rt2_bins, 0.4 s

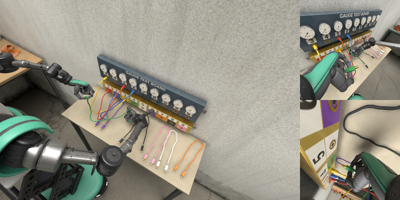R 545 -252 89, 33 94 0, 3 -1 -100, 2, tips 18 35 105, 18 59 106, 6 45 63, -10 43 56, -22 42 51. L 373 -105 265, -35 -56 -75, -91 38 15, 2, tips 16 -35 105, 20 -60 108, 6 -45 62, -10 -44 56, -22 -43 50. Base. Camera 48 -645 967, 58 26 -77, 50 -86 8

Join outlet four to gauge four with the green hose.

0 150 127 130 127 119 131 255 128 128 128 128 128 128 128 128 128 128 128 128 128 128 128 128 128 128 128 128 128 255 128 128 128 128 128 128 128 128 128 128 128 128 128 128 128 128 128 128
